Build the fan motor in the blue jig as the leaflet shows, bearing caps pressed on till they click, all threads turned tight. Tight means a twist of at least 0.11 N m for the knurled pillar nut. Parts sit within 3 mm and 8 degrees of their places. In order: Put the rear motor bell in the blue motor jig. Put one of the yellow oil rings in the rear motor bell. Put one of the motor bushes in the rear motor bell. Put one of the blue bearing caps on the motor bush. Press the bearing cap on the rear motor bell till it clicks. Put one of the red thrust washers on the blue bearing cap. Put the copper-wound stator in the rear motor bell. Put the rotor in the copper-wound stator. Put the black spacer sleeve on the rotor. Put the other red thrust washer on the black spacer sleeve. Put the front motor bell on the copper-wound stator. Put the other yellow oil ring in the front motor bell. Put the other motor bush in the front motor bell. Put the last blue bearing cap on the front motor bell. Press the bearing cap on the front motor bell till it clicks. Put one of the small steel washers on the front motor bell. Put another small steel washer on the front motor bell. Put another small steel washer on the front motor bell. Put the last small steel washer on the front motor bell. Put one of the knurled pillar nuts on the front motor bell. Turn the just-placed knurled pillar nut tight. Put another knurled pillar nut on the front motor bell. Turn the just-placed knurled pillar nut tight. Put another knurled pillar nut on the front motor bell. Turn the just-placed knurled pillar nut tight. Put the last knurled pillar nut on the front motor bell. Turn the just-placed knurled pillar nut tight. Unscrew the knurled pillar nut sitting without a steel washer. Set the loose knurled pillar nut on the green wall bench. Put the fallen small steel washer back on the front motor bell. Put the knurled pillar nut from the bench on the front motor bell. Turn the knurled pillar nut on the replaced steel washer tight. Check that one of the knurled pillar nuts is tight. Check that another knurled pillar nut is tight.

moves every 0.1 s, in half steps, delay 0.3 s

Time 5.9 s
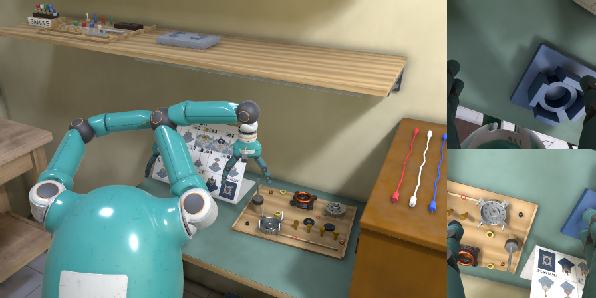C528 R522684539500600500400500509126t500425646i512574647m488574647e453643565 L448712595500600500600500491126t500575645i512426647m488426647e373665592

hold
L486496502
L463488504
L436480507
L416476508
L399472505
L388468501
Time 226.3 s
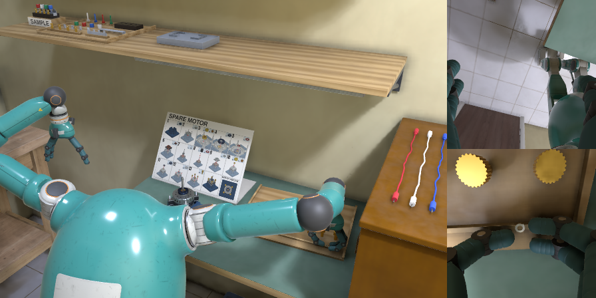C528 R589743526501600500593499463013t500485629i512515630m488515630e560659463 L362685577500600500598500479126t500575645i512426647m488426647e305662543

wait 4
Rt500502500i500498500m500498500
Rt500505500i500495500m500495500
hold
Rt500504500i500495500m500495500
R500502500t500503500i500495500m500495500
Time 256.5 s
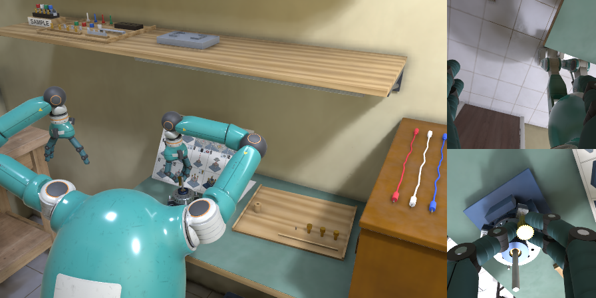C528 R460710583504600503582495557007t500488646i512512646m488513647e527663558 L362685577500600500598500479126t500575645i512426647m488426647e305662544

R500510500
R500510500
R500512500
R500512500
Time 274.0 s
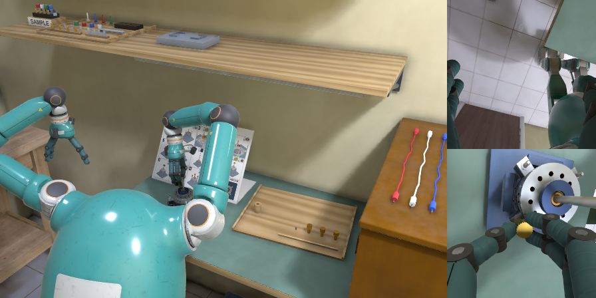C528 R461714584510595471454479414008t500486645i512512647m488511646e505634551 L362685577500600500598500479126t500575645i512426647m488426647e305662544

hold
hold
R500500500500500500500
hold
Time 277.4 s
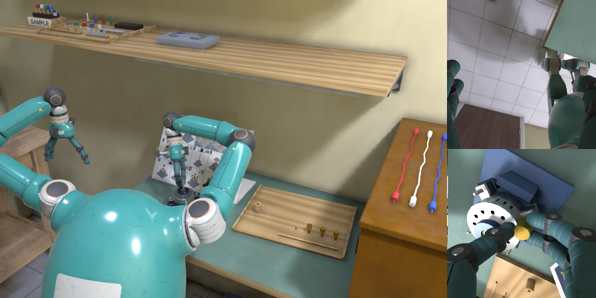C528 R461714583510595471525526593009t500487645i512513646m488513646e518658561 L362685577500600500598500479126t500575645i512426647m488426647e305662544

R500500503513610467500i500494498m500493497
R500500503512610465500m500492497e484466488
R500500503512610468500
R501500501512610468500
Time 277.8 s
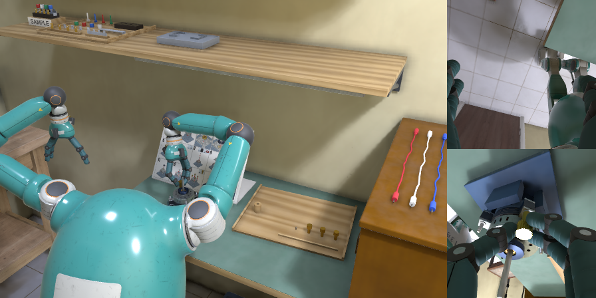C528 R460714584509595471584508553008t500488645i512513646m488513646e516652559 L362685577500600500598500479126t500575645i512426647m488426647e305662543

R501498501512610465500
R501500501512610465500
R501500501512610468500
R501500499512610468500
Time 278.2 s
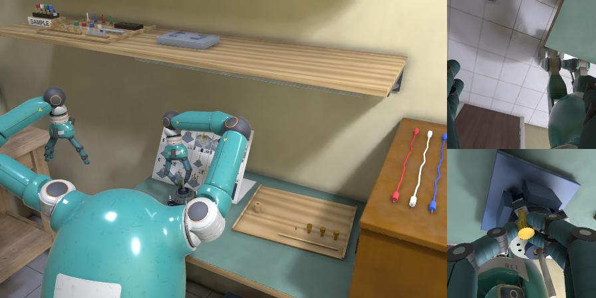C528 R460714584509595471595483474008t500489644i512513646m488514647e512645556 L362685577500600500598500479126t500575645i512426647m488426647e305662544

R501498499512610465500e474466483
R501498499511610467500
R500498497512610468500
R500498497512608468500e479478489
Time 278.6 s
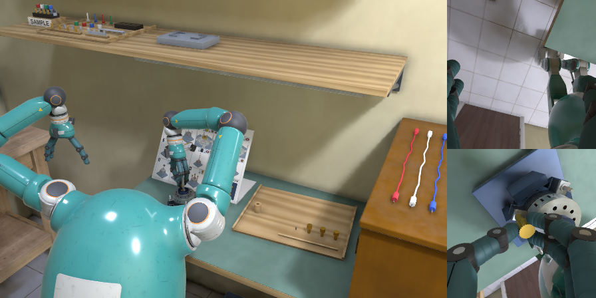C528 R461714585510595471529470409008t500489644i512514646m488513646e508639553 L362685578500600500598500479126t500575645i512426647m488426647e305662544

R501500499512604468500t500506498i500492497e492492497
R501500499512604468500e496496498
R501500499510606469500e500500500
R500500500509580476500e500500500
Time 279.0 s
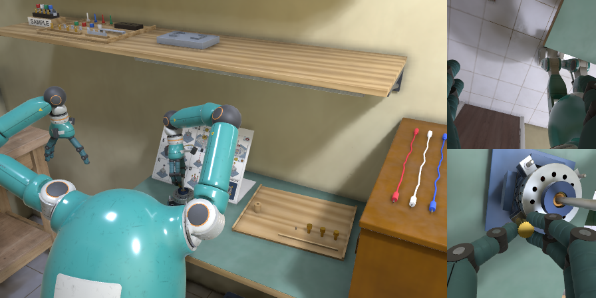C528 R461714584509595471448480417008t500488644i512513646m488512646e505634551 L362685577500600500598500479126t500575645i512426647m488426647e305662544

R500500500504536489500t500508497i500494497m500496499
Rt500510496i500493497m500495499
hold
Rt500509496
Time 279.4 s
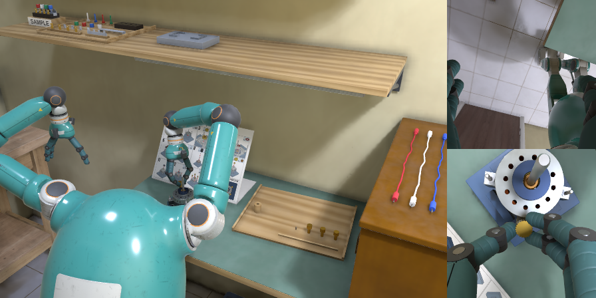C528 R461714584509595471411495455008t500487645i512513646m488511645e505634550 L362685577500600500598500479126t500575645i512426647m488426647e305662543

Rt500504499i500497499m500498500
Rt500499500i500501500m500501500e507508505
R499500501497470508500t500498500i500502500m500502500e522526515
R499502501492428521500t500497500i500503500m500503500
R500502503488400529500t500497500i500504500m500504500
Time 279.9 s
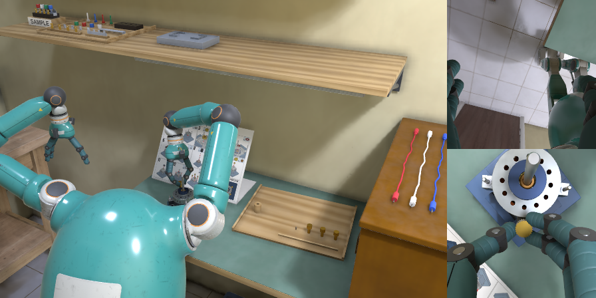C528 R461714584509595471411495454010t500486646i512514646m488511646e505635551 L362685577500600500598500479126t500575645i512426647m488426647e305662543

R500502500488390532500t500494500i500506500m500507501
R500500500487390533500t500494500i500506500m500507501
R499500501487390533500i500503500
R497502500488390532500m500503500e509524510
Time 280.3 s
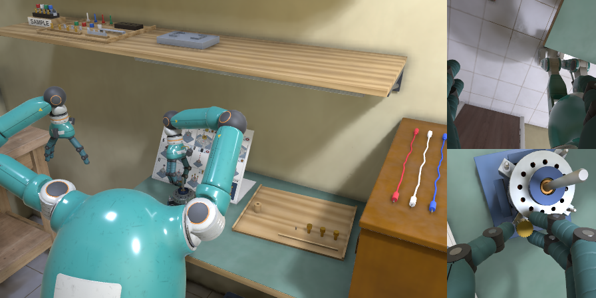C528 R461714584510595471469476408020t500481646i512519647m488517646e511643555 L362685577500600500598500479126t500575645i512426647m488426647e305662543

R497502500488390532500m500502500e505516506
R499500499488392532500
R499500499487392533500
R499500499487390533500
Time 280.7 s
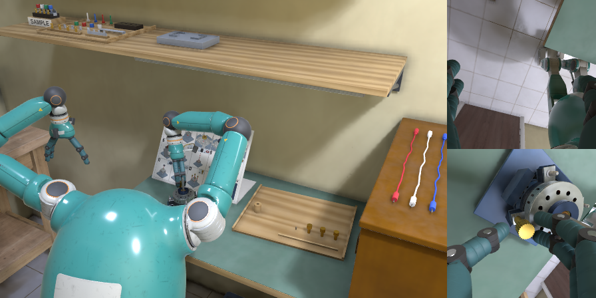C528 R460714584510595471551470419027t500478646i512521647m488521646e514648557 L362685577500600500598500479126t500575645i512426647m488426647e305662544

R499500499489390533500e509528510
R499500499489390533500
R500500497487390533500t500501500i500499500
R500502497487390533500t500505500i500495500m500495500e505526509
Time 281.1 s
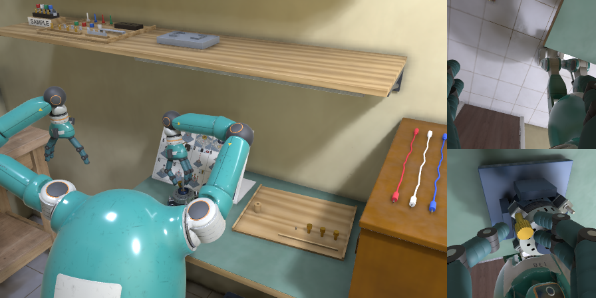C528 R460714584510595471596483476027t500478646i512521647m488521646e516655560 L362685577500600500598500479126t500575645i512426647m488426647e305662544

R500500497488390532500
R500498497488390532500t500505500i500495500e503512503
R501500499487390533500t500505500i500495500m500495500e503512503
R503498500488390535500t500505500i500495500m500495500e506508500
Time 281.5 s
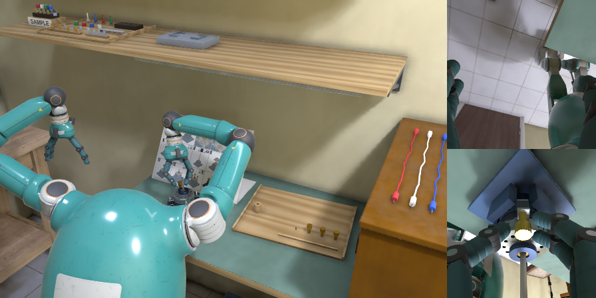C528 R460714584510595471577511563019t500482646i512517647m488517646e518661562 L362685577500600500598500479126t500575645i512426647m488426647e305662543

R503500500488390535500t500505500i500495500m500495500e501504501
R503502500491420524500t500500499i500495500m500495500e501498499
R500502500496464511500t500503499i500499500m500499500
R500502500502520493500t500508497i500496498m500498499e496476493
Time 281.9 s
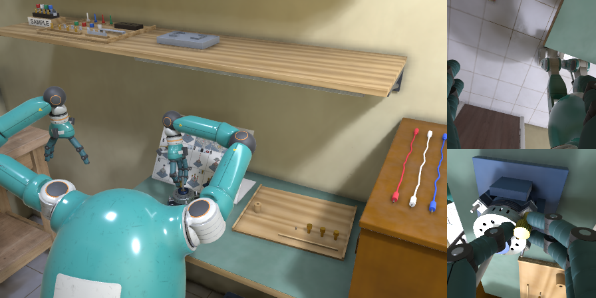C528 R461714583509595471504529596011t500485646i512513647m488513647e519663562 L362685577500600500598500479126t500575645i512426647m488426647e305662543

R500500500507572478500t500512496i500494497m500495498
R499500501510600469500t500513495i500493497m500493497e492464488
R499500501512608468500t500510496i500494497m500494497
R500500503513610467500t500508497i500495498m500495498e489464488
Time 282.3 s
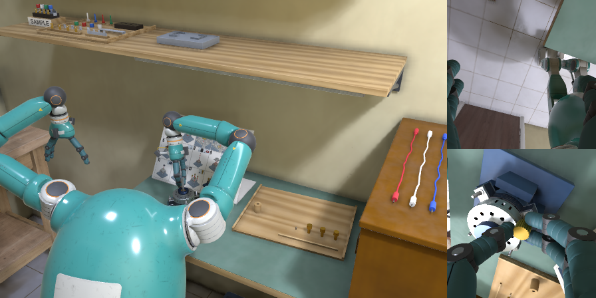C528 R461714583510595471531525592009t500486646i512512647m488512647e518659561 L362685577500600500598500479126t500575645i512426647m488426647e305662543

R500500503513610467500t500507497
R500498503513610467500t500508497m500494497
R500500503513610467500
R500500503512610468500i500495498m500493497
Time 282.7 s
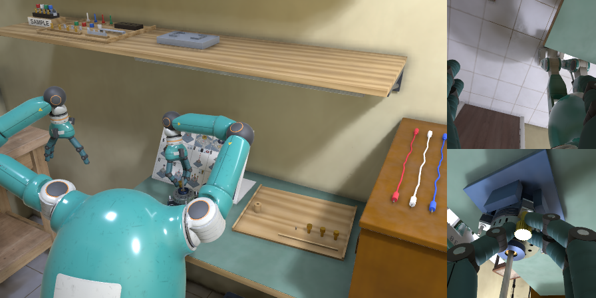C528 R460714584510595471587506548008t500487645i512511646m488513647e516652559 L362685577500600500598500479126t500575645i512426647m488426647e305662543

R500500503512610468500i500494498m500492497
R501500501511610467500e480468486
R501500501511610467500m500491496
R500500500512610465500i500493497m500490496
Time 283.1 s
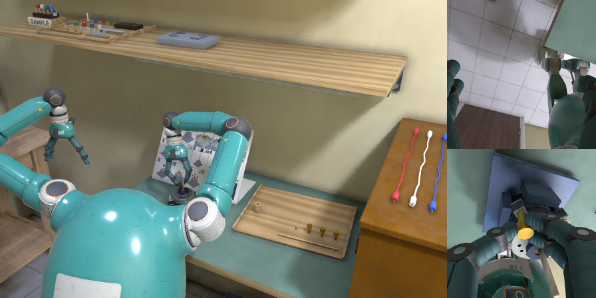C528 R460715584509595471589479459008t500488645i512512646m488514647e513646556 L362685577500600500598500479126t500575645i512426647m488426647e305662543

R500498500513610467500t500508497i500492497e475464484
R500498500513610467500
R500498500512610468500
R500498500512610468500e479480489
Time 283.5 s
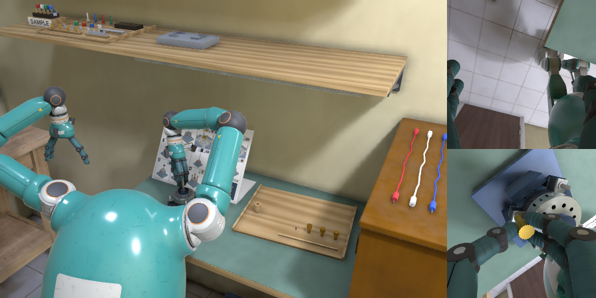C528 R461714584509595471523470407008t500488645i512512647m488513646e508639553 L362685578500600500598500479126t500575645i512426647m488426647e305662544

R501498499512606468500e490492495
R500498500510604469500e496498498
R500498500510604469500e497500500
R500500500509584474500e499500501
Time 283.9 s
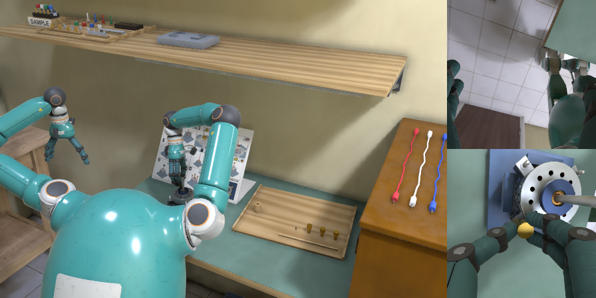C528 R461714584510595472451480415008t500487645i512512647m488512646e505635551 L362685577500600500598500479126t500575645i512426647m488426647e305662544

R500500500505546485500
Rt500510496i500492496m500494498
hold
hold
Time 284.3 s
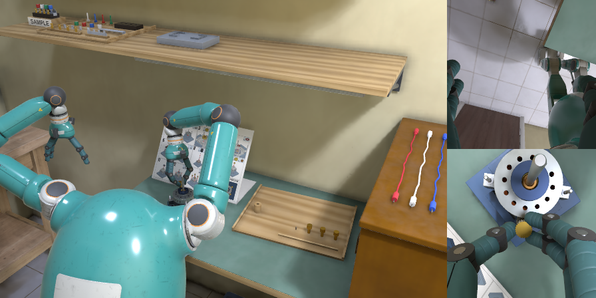C528 R461714584510595471410496456008t500487646i512511647m488511645e505634550 L362685577500600500598500479126t500575645i512426647m488426647e305662543

Rt500506498i500496498m500497499
R499500501498492504500t500501500i500499500m500499500e512514508
R499500501493454514500t500499500i500501500m500501500e529532517
R500500503490412525500t500498499i500503500m500503500
R500502503488394532500t500497499i500504499m500504500
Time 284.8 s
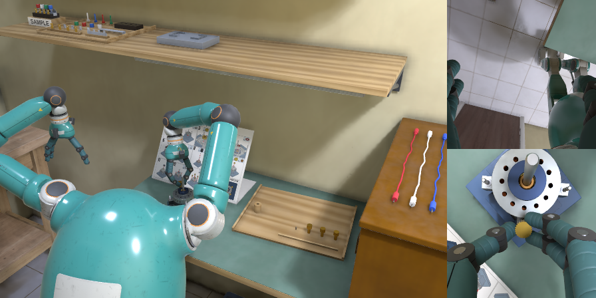C528 R461714584509595471411495454009t500486646i512512647m488511645e506635551 L362685577500600500598500479126t500575645i512426647m488426647e305662543

R499502501488392532500t500493499i500507499m500508500
R499500499488390532500t500493500i500508500m500509501
R499500499488390532500i500505500m500506501e513528512
R499502499487390533500e505518509
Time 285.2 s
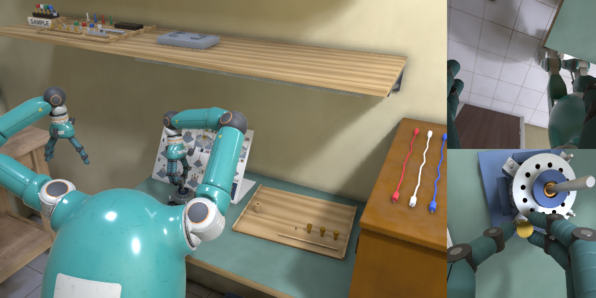C528 R461714584510595471477474406020t500481645i512518646m488517645e512644555 L362685577500600500598500479126t500575645i512426647m488426647e305662543

R497500500487390533500
R499500499488392532500
R499502499488392532500
R499500499487390533500e509528510
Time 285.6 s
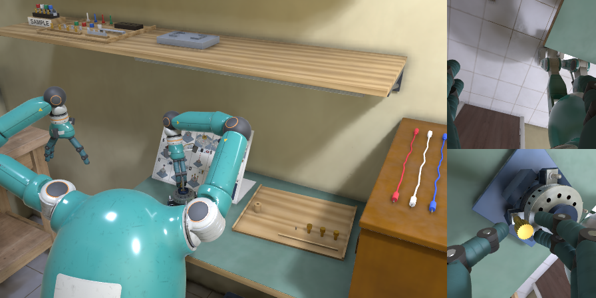C528 R460714584510595471559471424027t500477645i512522646m488521646e514649558 L362685577500600500598500479126t500575645i512426647m488426647e305662544

R499500499487390533500
R499500499489390533500
R500502497489390533500t500504500i500496500m500497500
R500500497487390533500t500505500m500496500e507528507
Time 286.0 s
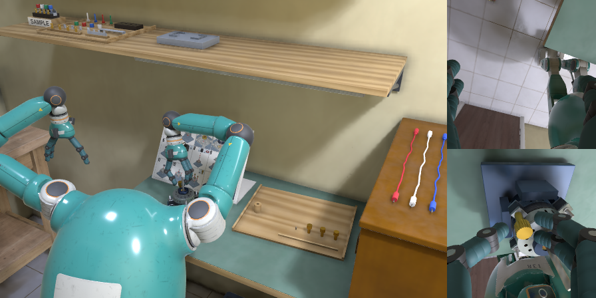C528 R460714584510595471599488495028t500477645i512522646m488521646e516656560 L362685577500600500598500479126t500575645i512426647m488426647e305662543

R500500497487392533500t500505500i500496500m500496500
R501498499488390532500t500505500i500496500m500496500e503512503
R501498499488390532500t500505500i500496500m500496500e501506501
R501500499487390533500t500505500i500496500m500496500e501498499
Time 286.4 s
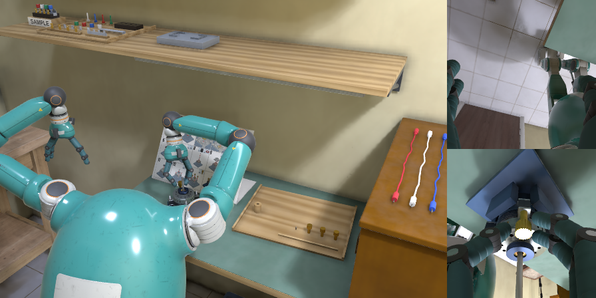C528 R460714584509595471578511562020t500482645i512518646m488518646e518663562 L362685577500600500598500479126t500575645i512426647m488426647e305662544

R503502500488398532500t500505500i500496500m500496500e500498500
R501500501493436519500t500499500i500495500m500496500
R500500500498484504500t500503498i500499499m500499499e500486494
R500500500505542488500t500508496i500497498m500497498e494464490
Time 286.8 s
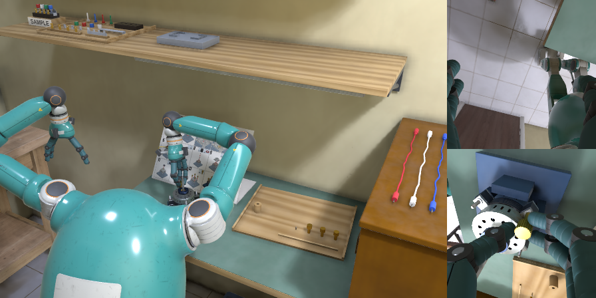C528 R461714583510595471500529596012t500486646i512514647m488514646e518663562 L362685577500600500598500479126t500575645i512426647m488426647e305662543

R500500500510586475500t500513495i500495498m500495498
R499500501512606468500i500494498m500494498
R498500504513610467500e488466489
R498500504513610467500t500509497
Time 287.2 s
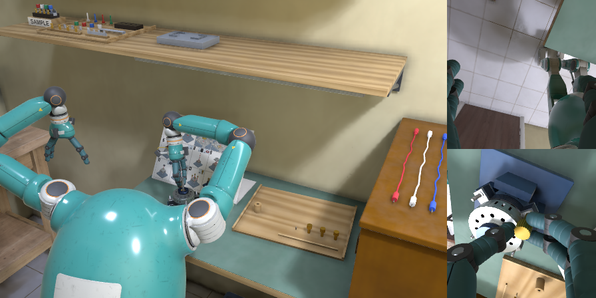C528 R461714583509595471539523589009t500487645i512513646m488513646e518658561 L362685577500600500598500479126t500575645i512426647m488426647e305662543

R500500503513610467500t500509496i500494498m500493498
R500500503512610468500m500493497e485468489
R500500503512610468500m500492497
R501500501511610467500
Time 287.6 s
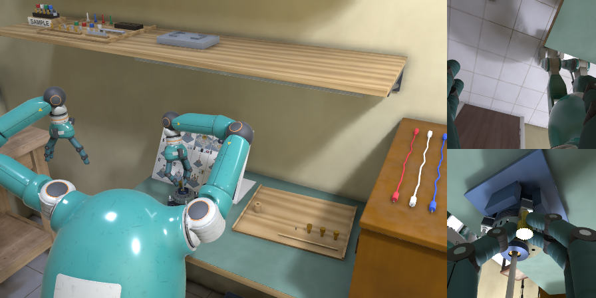C528 R460714584510595471591503541008t500488645i512513646m488513646e515651558 L362685577500600500598500479126t500575645i512426647m488426647e305662544

R501500501511610467500
R501500501512610465500
R503500500513610467500
R501498499513610467500t500507498i500492497m500491496e480466483
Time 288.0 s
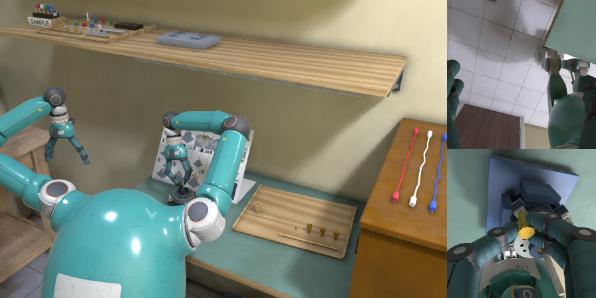C528 R460715584509595471590479461008t500489644i512513646m488514647e512645556 L362685578500600500598500479126t500575645i512426647m488426647e305662544

R501498499511608467500
R501500499511608467500
R501500499512606468500
R500498497512606468500e484480488
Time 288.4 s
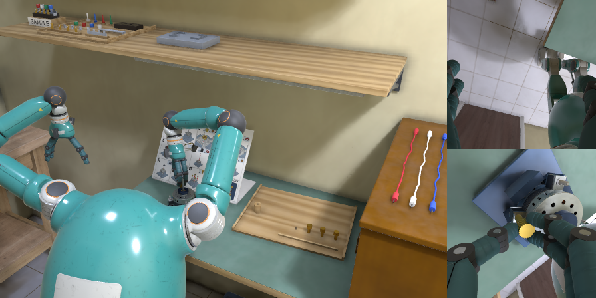C528 R461715585510595471515470406008t500489645i512513647m488513646e508639553 L362685578500600500598500479126t500575645i512426647m488426647e305662544

R500498497512606468500m500494498e493492495
R500500497510604469500e497496497
R500500497510604469500e499498499
R499500499507574478500
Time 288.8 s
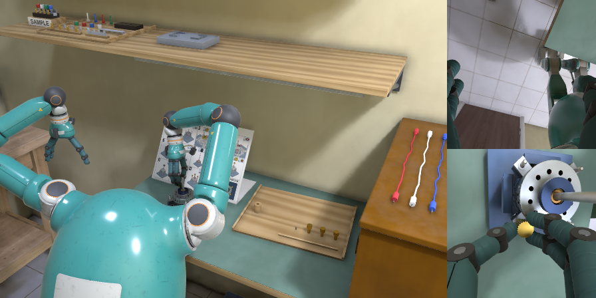C528 R461714584510595471446481418008t500488645i512513646m488511645e505635551 L362685577500600500598500479126t500575645i512426647m488426647e305662544

R499500499505532490500t500510496i500494497m500496499
hold
hold
Rt500509496i500495498m500497500e507510507
